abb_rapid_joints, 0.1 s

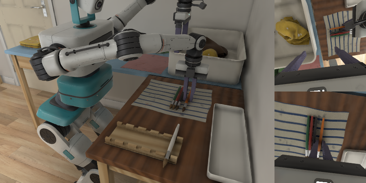R joints 107 -8 -113 52 -61 82 -32, 531 53 16, 0 0 -100, 100 -6 0, 17. L joints 138 43 -118 92 -56 97 -142, 446 250 188, 0 0 -100, -7 -100 0, 128. Torso joints 203. Base. Camera 594 -775 516, -30 81 -50, 94 34 -1
T_ROB_R: MoveAbsJ [107.1,-8.2,-113.3,51.9,-60.6,81.5,-32.3], vmax, fine, tool0;
T_ROB_R: g_MoveTo 17.0;
T_ROB_L: MoveAbsJ [138.5,42.7,-118.2,92.0,-55.9,96.6,-141.7], vmax, fine, tool0;
T_ROB_L: g_MoveTo 128.0;
Set_torso [203.1];
Set_base [0.0,0.0,0.0];

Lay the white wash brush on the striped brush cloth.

T_ROB_R: MoveAbsJ [107.0,-8.2,-113.3,51.7,-60.5,81.6,-32.4], vmax, fine, tool0;
T_ROB_R: g_MoveTo 27.0;
